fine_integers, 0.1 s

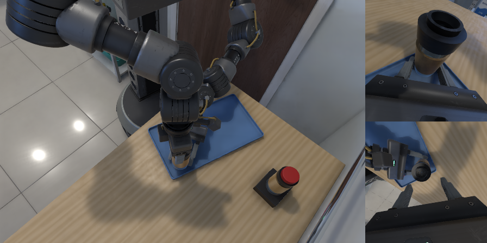R 578 -285 156, 0 0 -100, 93 -37 0, 72. L 575 -259 21, 53 -67 -53, -78 -62 0, 56. Base. Camera 795 -454 776, -38 32 -87, 57 82 5
57762,-28539,15601,25936,17647,-21,7200,57528,-25909,2144,21829,-10549,12160,5601,0,0,0

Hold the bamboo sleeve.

57789,-26751,15178,24979,18982,-18,7200,57494,-25926,2166,21827,-10561,12159,3781,-1,0,1
